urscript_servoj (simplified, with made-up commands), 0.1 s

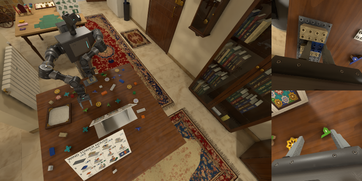R joints 105 29 -124 84 -57 -12 -14, 688 -322 73, 44 -17 -88, -36 -93 0, 80. L joints 106 -19 -112 96 -62 12 108, 386 -103 45, 0 0 -100, 99 -12 0, 30. Torso joints 616. Base. Camera 1374 -335 1156, -38 40 -83, 67 74 5
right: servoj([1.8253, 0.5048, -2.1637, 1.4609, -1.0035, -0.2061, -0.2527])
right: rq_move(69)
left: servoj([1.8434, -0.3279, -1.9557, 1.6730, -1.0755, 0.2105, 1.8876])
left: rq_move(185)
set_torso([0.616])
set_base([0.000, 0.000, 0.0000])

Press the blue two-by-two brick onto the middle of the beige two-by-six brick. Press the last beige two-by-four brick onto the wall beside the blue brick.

right: servoj([1.8274, 0.5048, -2.1632, 1.4607, -1.0052, -0.2041, -0.2530])
left: servoj([1.8433, -0.3275, -1.9547, 1.6767, -1.0770, 0.2074, 1.8901])
left: rq_move(150)
set_base([0.000, 0.000, -0.0003])
